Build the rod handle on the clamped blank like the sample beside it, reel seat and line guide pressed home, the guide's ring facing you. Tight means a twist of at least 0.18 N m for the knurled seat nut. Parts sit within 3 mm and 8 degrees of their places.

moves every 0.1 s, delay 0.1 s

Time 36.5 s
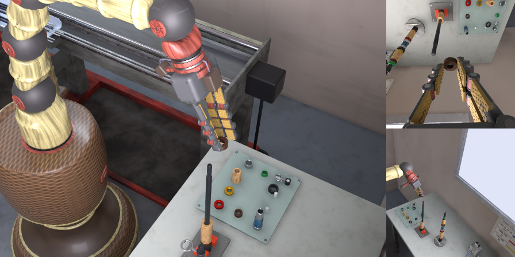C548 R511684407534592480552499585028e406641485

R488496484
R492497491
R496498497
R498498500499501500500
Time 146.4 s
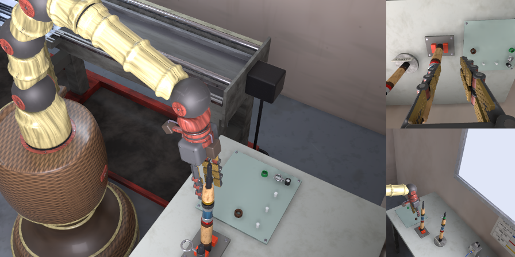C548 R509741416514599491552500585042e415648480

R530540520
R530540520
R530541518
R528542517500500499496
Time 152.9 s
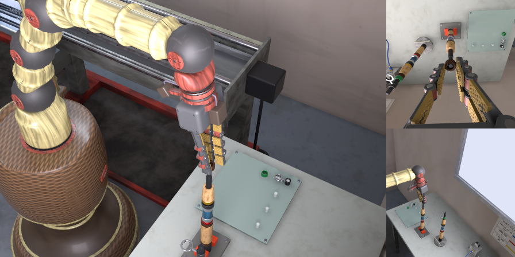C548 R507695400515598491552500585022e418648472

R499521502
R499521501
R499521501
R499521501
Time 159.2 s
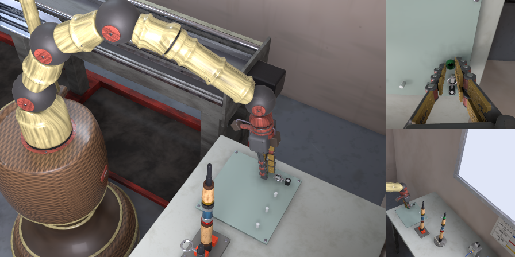C548 R552786463516598492545500589019e450669490

hold
R499494500500500500493
R499487500500500500504
R499476500
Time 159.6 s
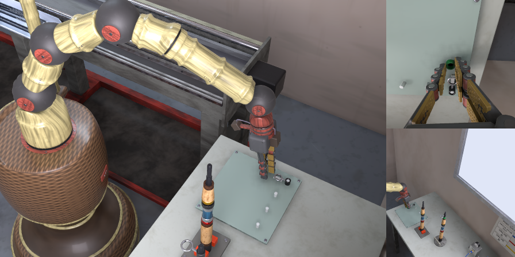C548 R552786463516598492545500589018e450669490

R498466499
R496454497
R493448492
R488446484501501500500
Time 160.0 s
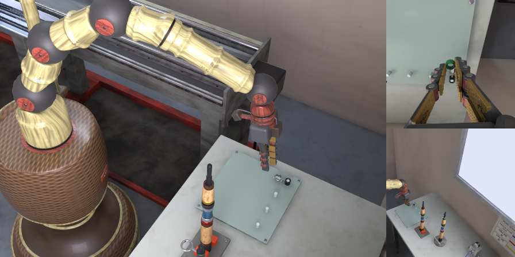C548 R552773462516598492545500589018e446664490

R483448477501502501500
R479450472500502501500
R479451471
R479451472500502500500
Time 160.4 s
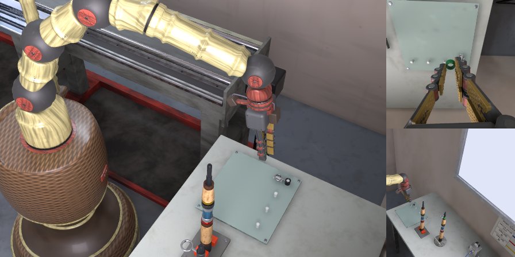C548 R546752454516598492546500589018e437657489

R479451472
R479451473
R479451472499502501500
R479451472
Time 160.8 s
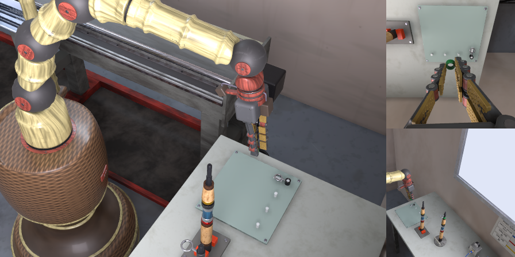C548 R537730441516598492548499588018e427650486

R480450473
R479451473500502500500
R479451473
R479451473500502500500
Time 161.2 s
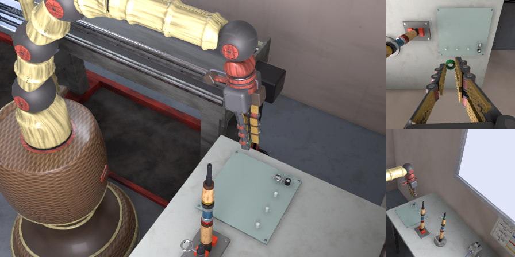C548 R529712431515598491550500587018e424648484

R479452472500502501500
R477455469
R475460467
R473469465499501500500
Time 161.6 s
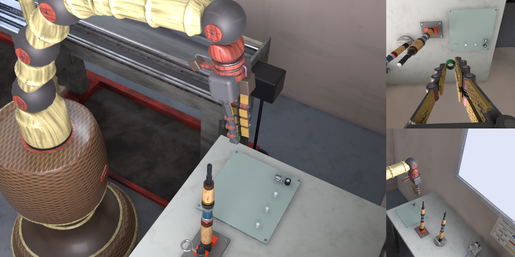C548 R521693419515598491552500586018e423648478

R473478466
R477487470
R482493476
R487497484
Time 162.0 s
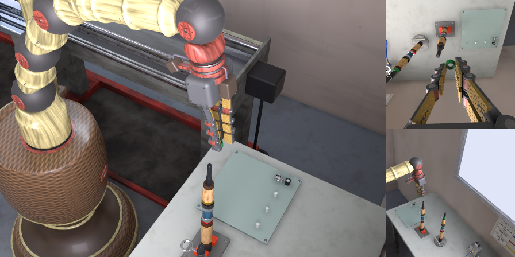C548 R511683405515598491552500585018e421649472

R492497492
R495497498
hold
hold
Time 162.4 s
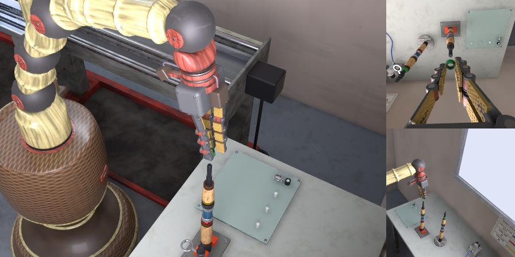C548 R507683400515598491552500585018e421650470

hold
R499499501
hold
R499499503
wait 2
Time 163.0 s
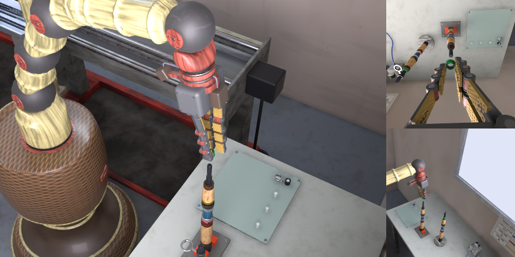C548 R507683400515598491553500585018e420650470

hold
hold
R499502501
R499507501
R499514501
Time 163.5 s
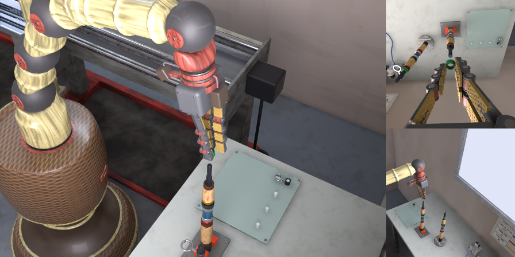C548 R507683400515598491552500585018e420649470

R499518501
R499520501
R499519501
R498520502
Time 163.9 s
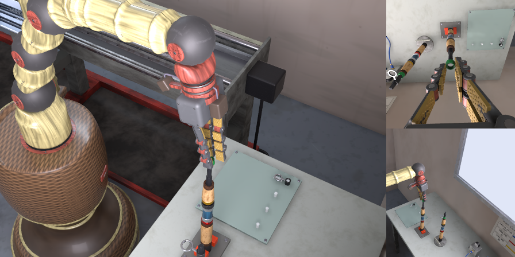C548 R507691400515598491553500585018e418648472

R498519502
R499519502
R499519501
R499518501
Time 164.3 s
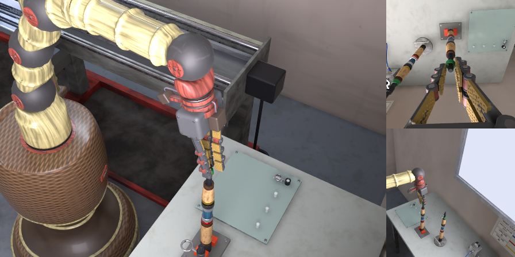C548 R507700400515598491553500585018e417648473

R499517502
R499513502
R499507502500500500514
R499503501
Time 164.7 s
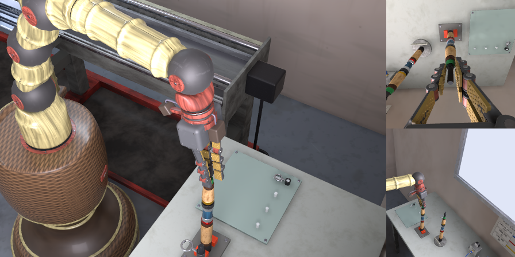C548 R507708400515598491553500585018e416647474

hold
R499500501
hold
hold
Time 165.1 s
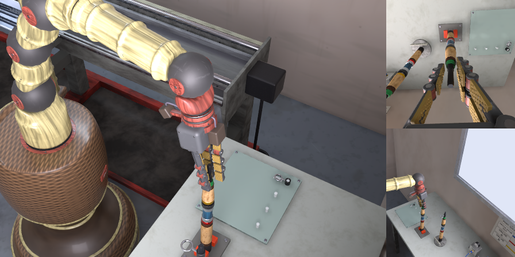C548 R507709400515598491553500585029e416648474

hold
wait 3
R495499504
R490500507
R482501513
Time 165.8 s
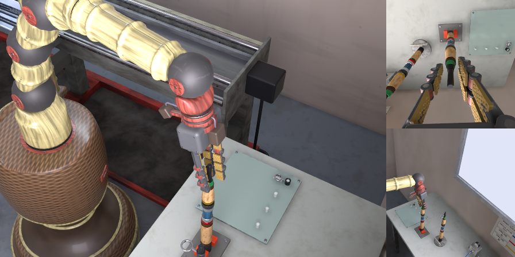C548 R506709401515598491553500585032e414647475

R479503518
R491514524
R510525528
R528534528
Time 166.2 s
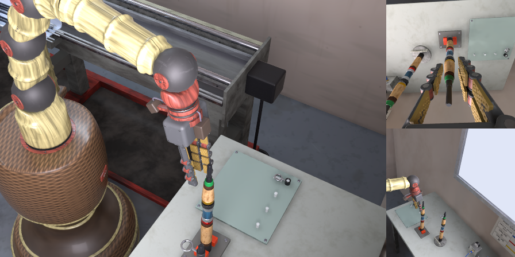C548 R500712407515598490553500585032e409644480

R536534527
R537533526
R536532526
R536533525
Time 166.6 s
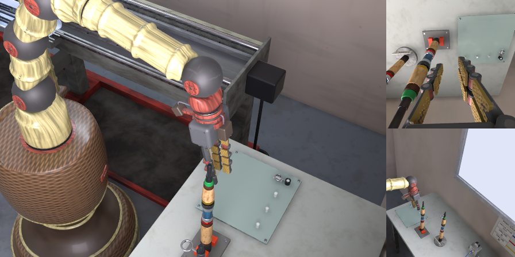C548 R514727418514599490553501585032e416647481

R537533525
R537533525
R537533525
R537533525
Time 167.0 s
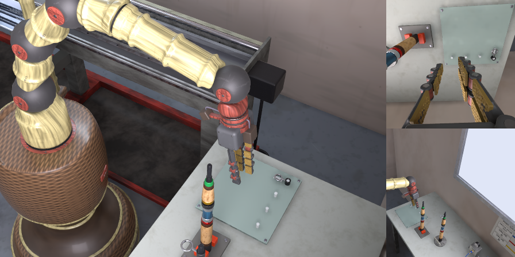C548 R531743430514599490553501585032e430654481

R537533525
R537533525
R537533525500499499500
R536533525
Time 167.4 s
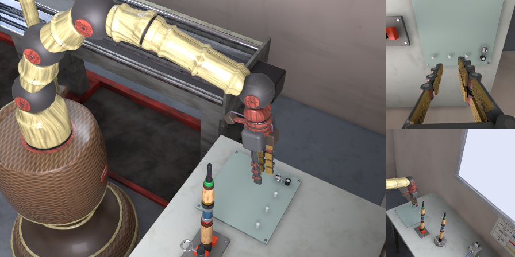C548 R545756438514599490553501585032e440661482

R536533524500500499497
R533531522
R529528520
R522522517
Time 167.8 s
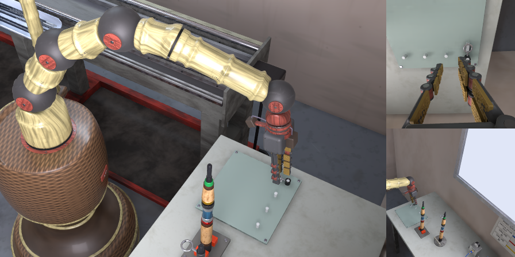C548 R560770448513599490553501585032e453672484

R516517513
R510511509
R506506505501499499500
R502502502
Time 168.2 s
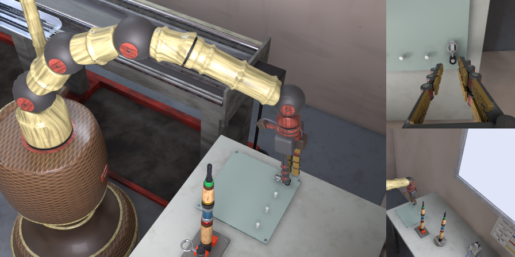C548 R568779454514599490553501585032e460679486

hold
R498499499500500499500
hold
hold
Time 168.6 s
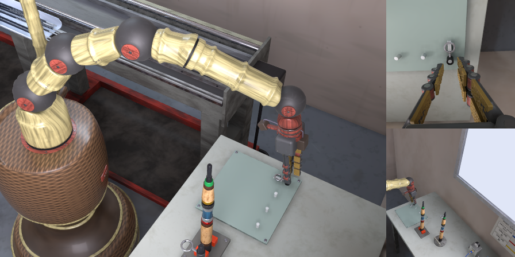C548 R569780455515598491552500585029e460679486

R499498500
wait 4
R499498499
hold
hold
R498498499
hold
hold
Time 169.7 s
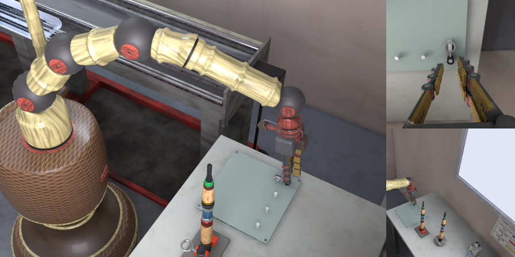C548 R569779454515598491552500585029e460679485

R499501500
R500505500
R500510500
R500513500500500500478
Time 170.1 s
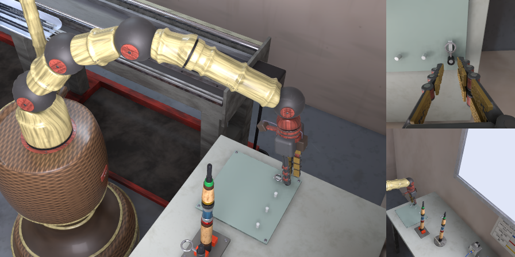C548 R569781454515598491552500585029e461680485

R499511500
R499506500
hold
hold
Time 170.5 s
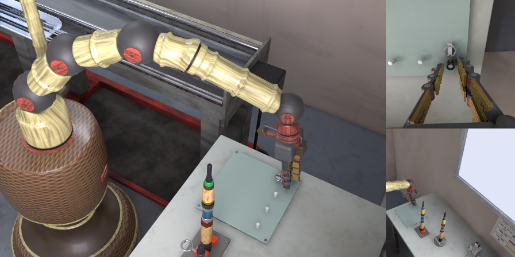C548 R569786455515598491552500585029e462682485

hold
hold
hold
hold
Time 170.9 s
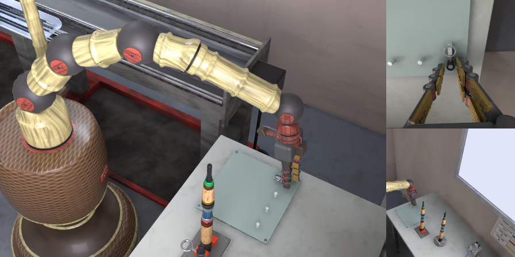C548 R569786455515598491552500585018e462682485

hold
hold
R499494500
R499489500
